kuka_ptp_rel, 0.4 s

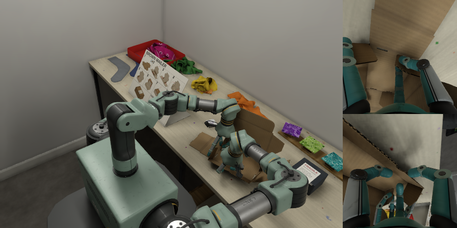R joints 93 15 -106 92 -111 71 113, 538 22 42, 11 23 -97, -58 80 12, 36, tips 0 -26 133, 23 14 133, -22 13 133. L joints 83 19 -85 64 -131 107 76, 626 135 38, 0 -1 -100, 41 91 -1, 63, tips 0 6 145, 87 -57 135, -7 -7 146. Torso joints 330. Base. Camera -149 -433 984, 48 61 -63, 80 -60 3

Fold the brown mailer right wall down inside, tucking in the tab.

R: PTP_REL {A1 -1.89, A2 4.74, A3 -1.71, A4 13.13, A5 -23.25, A6 -6.16, A7 13.72}
R: GRIP(35.6)
L: PTP_REL {A1 0.04, A2 -0.06, A3 0.03, A4 -0.62, A5 0.45, A6 0.06, A7 -0.94}
L: GRIP(47.0)
